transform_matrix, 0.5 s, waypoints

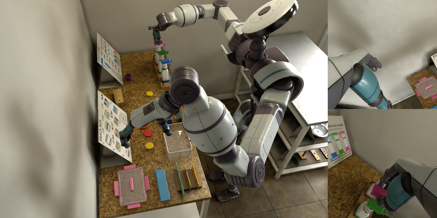R 416 -701 319, 0 0 -100, 5 -100 0, 23, tips 22 38 153, 33 81 154, 9 81 154. L 663 447 699, 0 0 -100, -100 0 0, 119, tips 21 14 152, 30 -130 154, 6 -130 154. Base. Camera 703 980 1398, -12 -67 -73, -98 21 -3
right matrix: 0.999 0.054 -0.001 0.416 0.054 -0.999 0.004 -0.701 -0.001 -0.004 -1.000 0.319; gripper: 0.023; thumb: 0.022 0.038 0.153; index: 0.033 0.081 0.154; middle: 0.009 0.081 0.154
left matrix: -0.002 -1.000 -0.001 0.663 -1.000 0.002 0.003 0.447 -0.003 0.001 -1.000 0.699; gripper: 0.119; thumb: 0.021 0.014 0.152; index: 0.030 -0.130 0.154; middle: 0.006 -0.130 0.154
base: 0.000 0.000 0.000

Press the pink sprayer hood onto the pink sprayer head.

right matrix: 1.000 -0.030 -0.002 0.392 -0.030 -1.000 -0.005 -0.804 -0.002 0.005 -1.000 0.279; gripper: 0.008; thumb: 0.025 0.072 0.139; index: 0.031 0.063 0.148; middle: 0.008 0.065 0.147
left matrix: -0.002 -1.000 -0.003 0.664 -1.000 0.002 0.004 0.447 -0.004 0.003 -1.000 0.698
